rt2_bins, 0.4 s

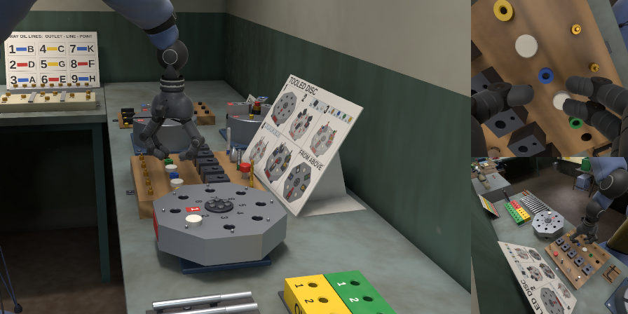R 509 -499 897, -1 -1 -100, -53 85 0, 34, tips 0 -29 159, 15 27 160, -15 27 160. Camera -166 -1609 1356, 59 74 -33, 79 -61 3

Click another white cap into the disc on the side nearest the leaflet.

0 141 154 98 128 128 128 198 128 128 128 128 128 128 128 128 128
